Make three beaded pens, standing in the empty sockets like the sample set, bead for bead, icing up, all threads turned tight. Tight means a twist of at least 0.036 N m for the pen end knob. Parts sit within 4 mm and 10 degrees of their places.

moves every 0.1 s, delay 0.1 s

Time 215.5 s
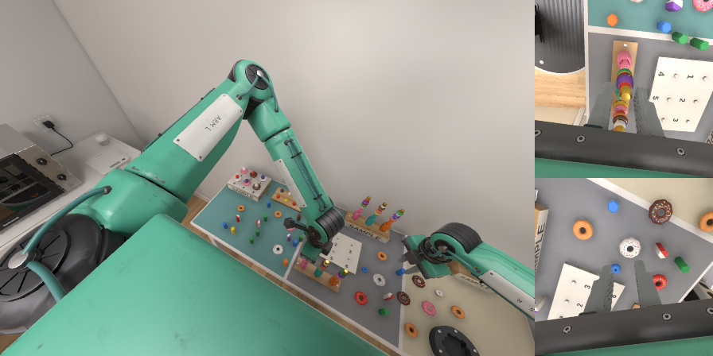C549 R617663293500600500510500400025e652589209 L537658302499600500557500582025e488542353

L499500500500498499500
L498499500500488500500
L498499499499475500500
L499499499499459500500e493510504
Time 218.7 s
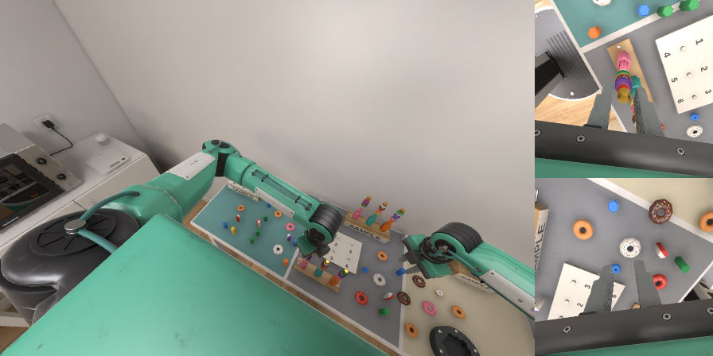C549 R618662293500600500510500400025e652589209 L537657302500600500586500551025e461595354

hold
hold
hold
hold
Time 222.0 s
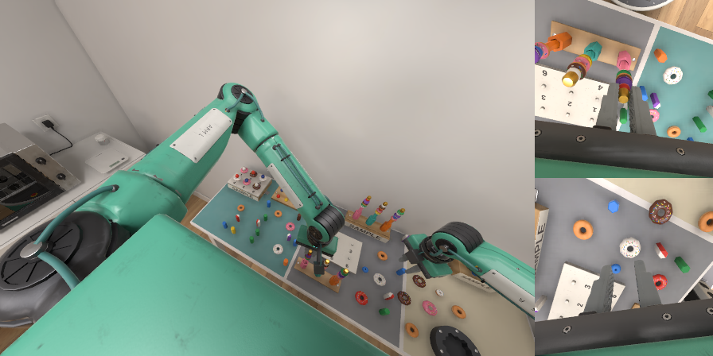C549 R618661293500600500510500400025e652589209 L537657302499600500412499548013e479555358

L499499499500558500500
L499499499500545500500
L499499500500530500500
L498499500500522499500e503492498
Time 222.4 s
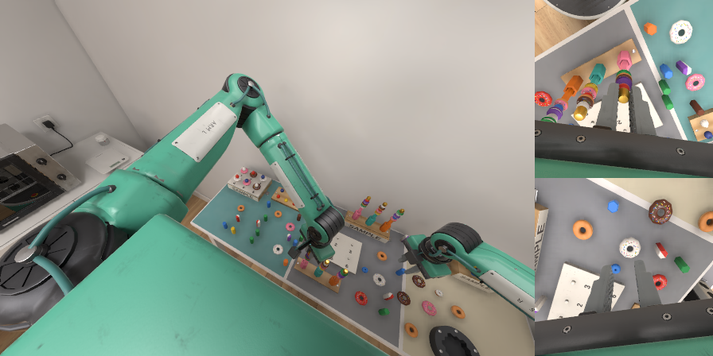C549 R617662293500600500510500400025e652589210 L537658302499600501466499594013e483549356

L498499499500520499500
L499499499500519500500
L499499499500522500500
L499499499500536500500
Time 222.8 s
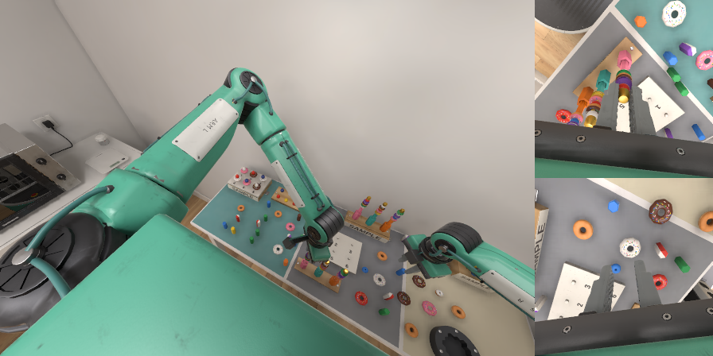C549 R617662293500600500510500400025e652589209 L537658302500600500494500600013e485546355

L499499499500548500500
L499499499500544500500
L499499499500531500512
L499499499500516500500
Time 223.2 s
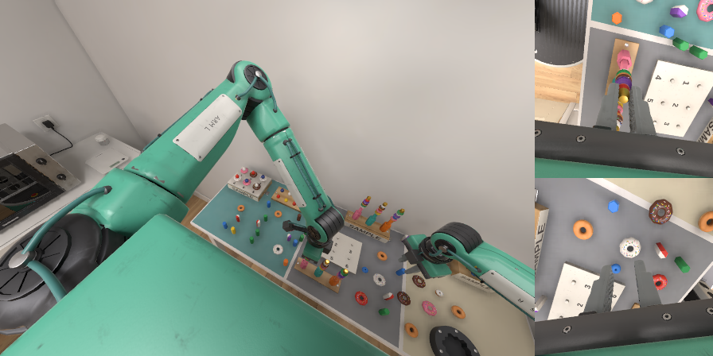C549 R617662293500600500510500400025e652589209 L537658302500600500550500587014e488543354

hold
L498500500
L498500500500498499500e500499500
L498500500500488499500
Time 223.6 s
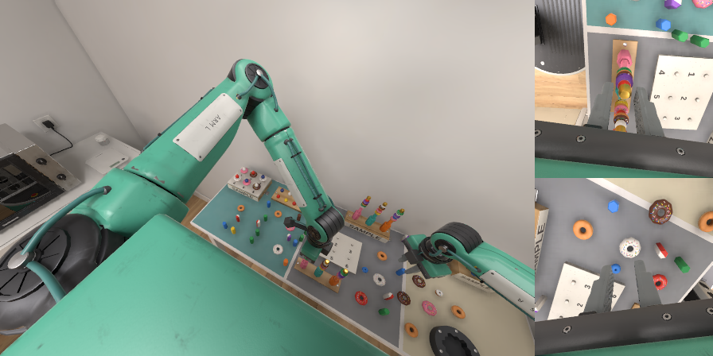C549 R617662293500600500510500400025e652589210 L537658302500600500558500582025e488542353

L499499500500476500500
L499499500500460500500
L499499500500448500500
L498500500500443500500e490515506
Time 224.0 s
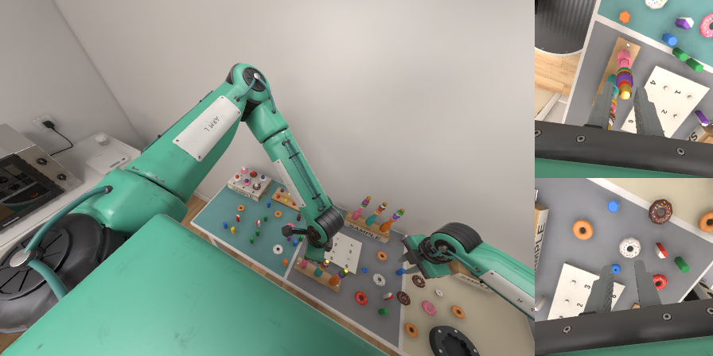C549 R617662293500600500510500400025e652589210 L537658302500600500519500598025e487544354

L498500500500442499500
L498499499500442499500
L499499499500441500500e490516505
L499499500500441500500
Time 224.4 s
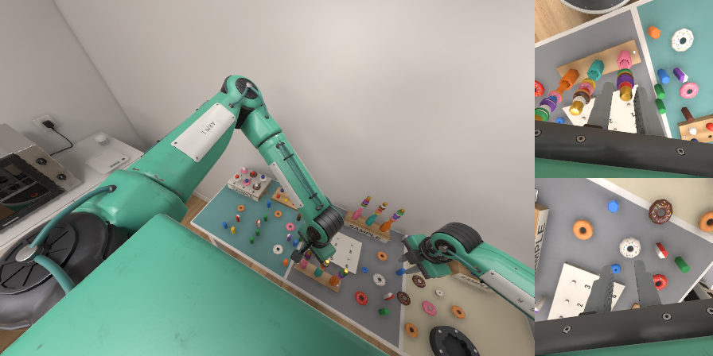C549 R617662293500600500510500400025e652589209 L537658302500600500441500580025e482550357

L499499500500444500500
L498500499500456499500
L498500499500469499483e494509502
L498499499500484500500
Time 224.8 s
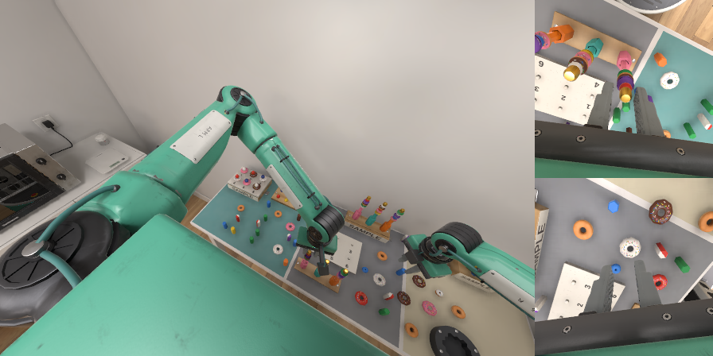C549 R618662293500600500510500400025e652589209 L537658302500600500402500522025e478557358

L499499499
hold
hold
hold
L499499500500511499500
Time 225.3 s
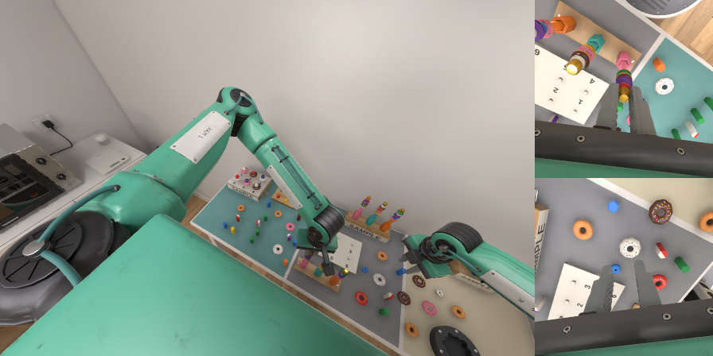C549 R617662293500600500510500400025e652589209 L537657302499600500401499513013e478558358

L499499500499524499500
L499499499499539500500e506488498
L499499499500548500500
L499500499500546499500
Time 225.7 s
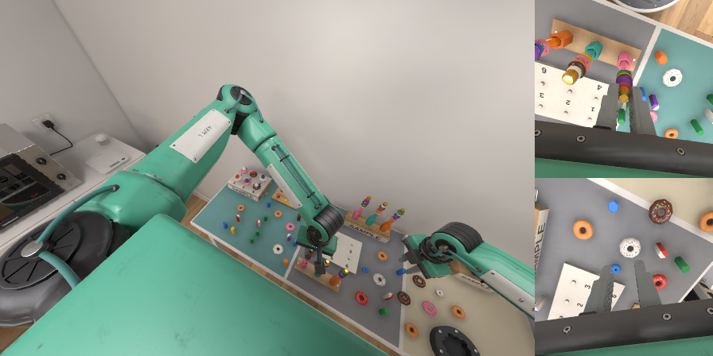C549 R618662293500600500510500400025e652589209 L537658302500600499410500543013e479555358

L499500499500539499500
L498499500500535500500
L499499500500534500500e508488496
L499499499500533500500
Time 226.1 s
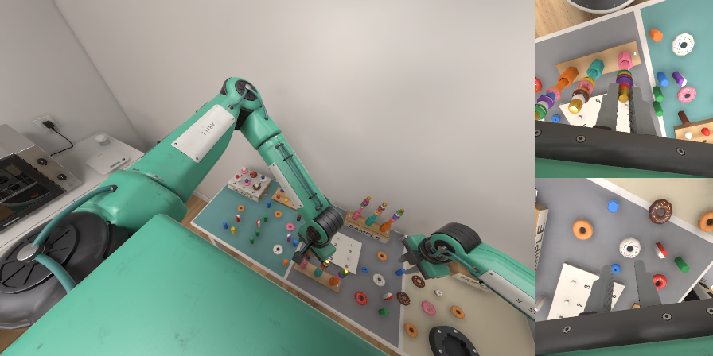C549 R618663293500600500510500400025e652589210 L537658302500600500450500586013e482551357

L499499499500532500500
L499499499500525500500
L498499500500516500500
L498499499500512499500
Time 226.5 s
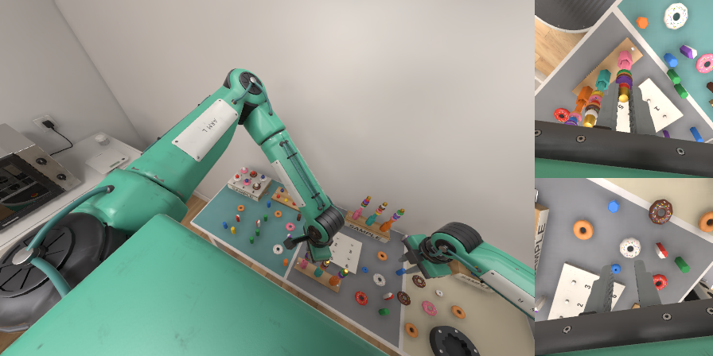C549 R617662293500600500510500400025e652589209 L537658302499600500490500600013e485547355

L498499499500511499500
L499499499500511500500
L499499499500511500500
L499499499500511500500
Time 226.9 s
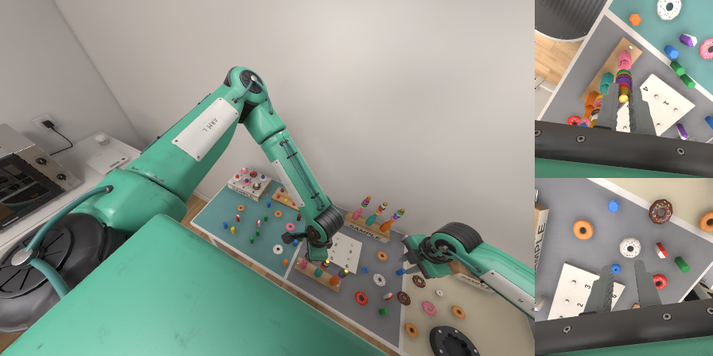C549 R618662293500600500510500400025e652589209 L537658302500600500507500600013e485546355

L499499499500511500500
L499499499500512500500
L499499499500499500500
hold
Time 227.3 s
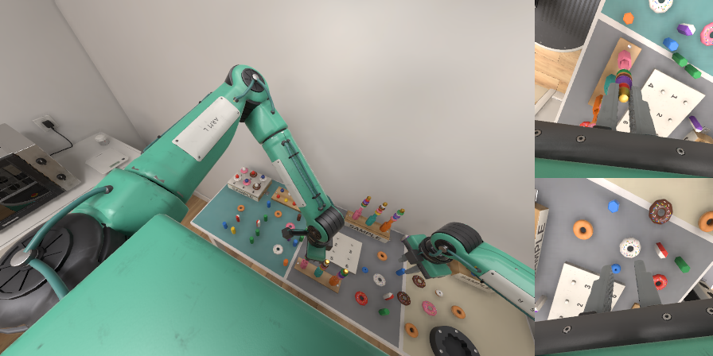C549 R617662293500600500510500400025e652589209 L537658302500600500523500597013e486545354

hold
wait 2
L497499500
L496499501500500500512
hold
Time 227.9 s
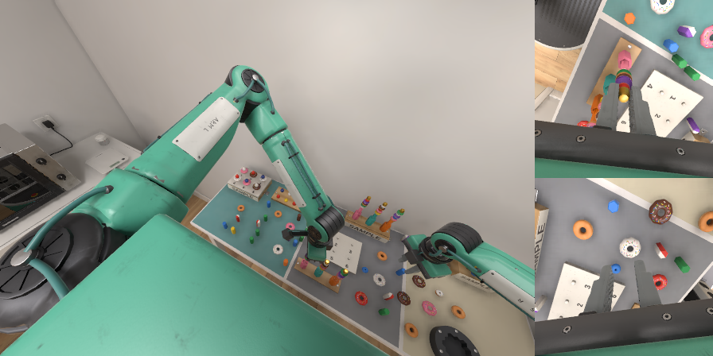C549 R617662293500600500510500400025e652589209 L537658302500600500518500598013e486545355

hold
hold
L498499500
L497493500
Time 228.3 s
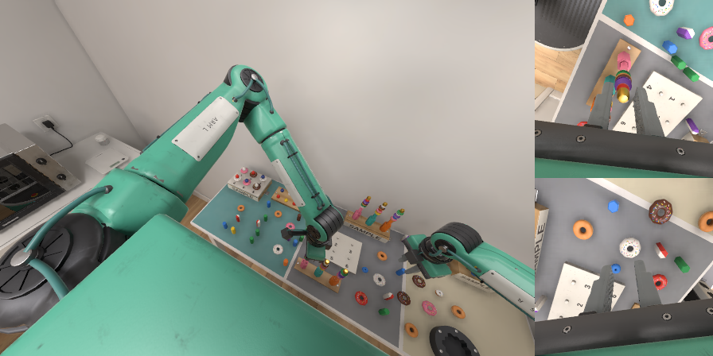C549 R617662293500600500510500400025e652589209 L537657303499600500518500598025e485545355

L493488499500500499520
L481490497
L467497495500501500534
L458503495500501500500
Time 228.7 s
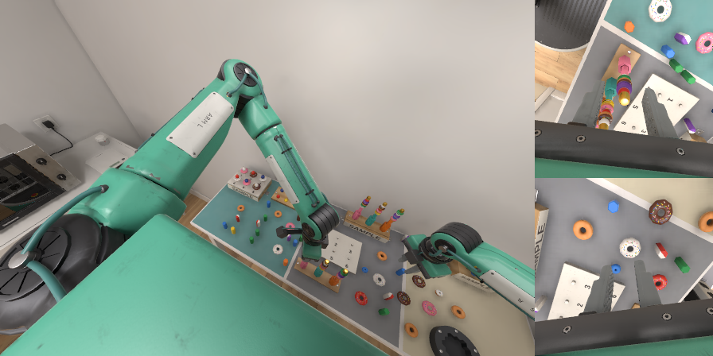C549 R617662293500600500510500400025e652589210 L532654302500600500518500598055e482542356

L456508495500501500500e465519513
L462512495500501500500e460534514
L471515496500501500500e465536511
L483513498e480525505
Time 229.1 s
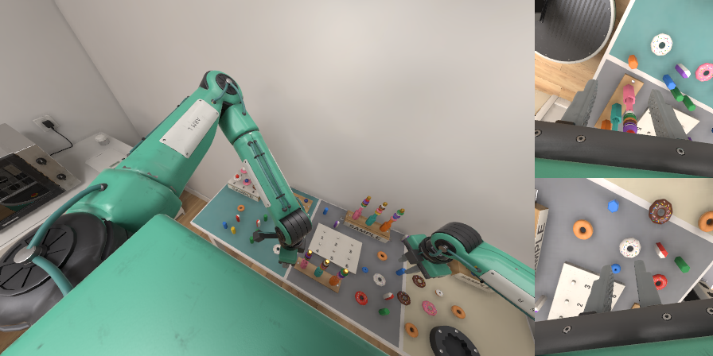C549 R618662293500600500510500400025e653589210 L516658300500600500520500598060e469549360

L492510499e492513502
L497506499
hold
hold
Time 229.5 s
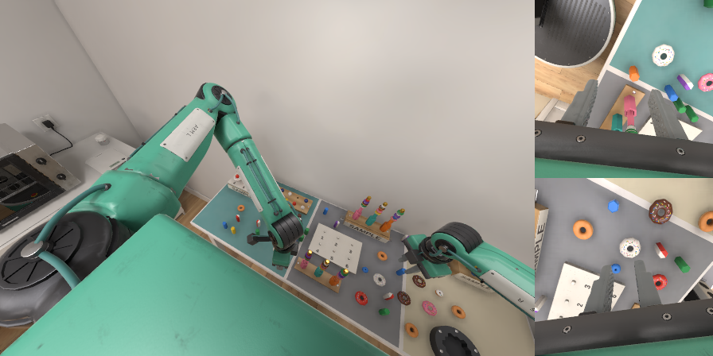C549 R618662293500600500510500400025e652589209 L513662300500600500520500598060e464556361

hold
hold
hold
hold
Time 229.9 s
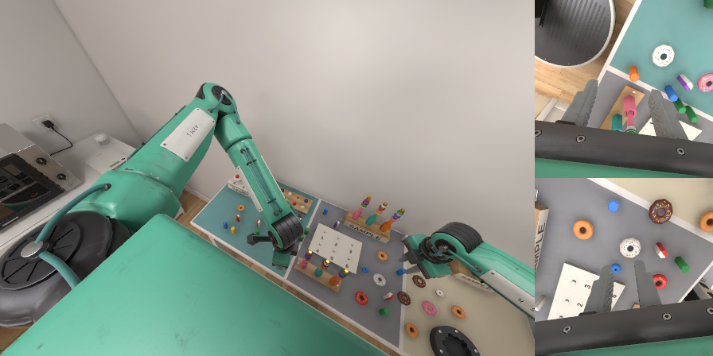C549 R618662293500600500510500400025e653589209 L513662300500600500520500598060e464556361

hold
hold
hold
hold
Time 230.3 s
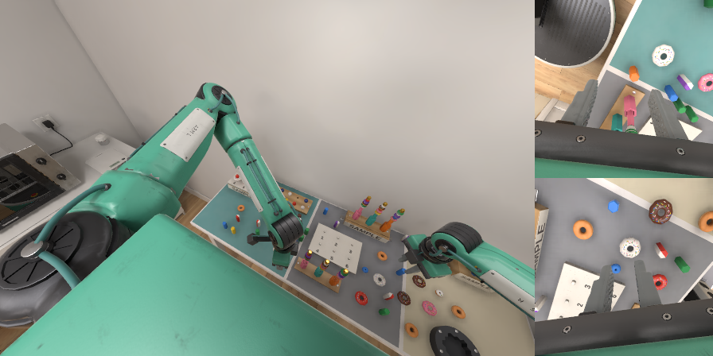C549 R618662293500600500510500400025e652589209 L513662300500600500520500598060e464556361

hold
hold
hold
hold
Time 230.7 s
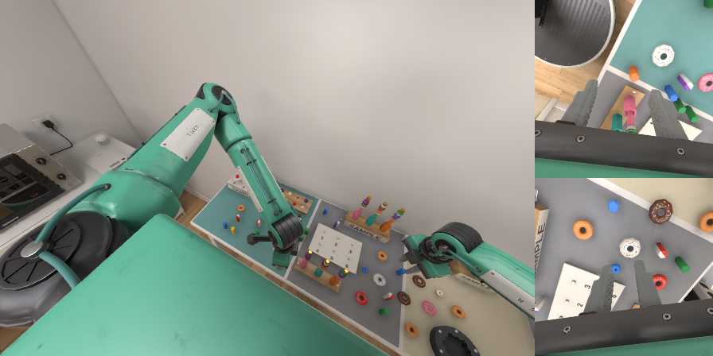C549 R618662293500600500510500400025e652589209 L513662300500600500520500598060e464556361

done
